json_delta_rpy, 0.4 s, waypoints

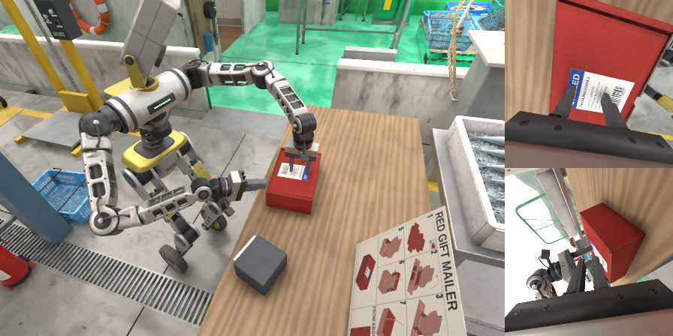R 522 25 128, 57 78 -26, -29 -10 -95, 13. L 574 188 93, -3 -1 -100, -94 -34 3, 47. Base. Camera 901 -469 811, -46 55 -70, 80 60 -6

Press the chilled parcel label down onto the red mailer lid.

{"right": {"position": {"x": 0.7, "y": 0.1, "z": -0.7}, "rotation": {"roll": 0.0, "pitch": 0.1, "yaw": 0.0}}, "left": {"position": {"x": -3.2, "y": -1.0, "z": 3.4}, "rotation": {"roll": 0.0, "pitch": 0.2, "yaw": 0.0}}, "base": {"forward": 0.2, "left": 0.1, "turn_left": 0.0}}
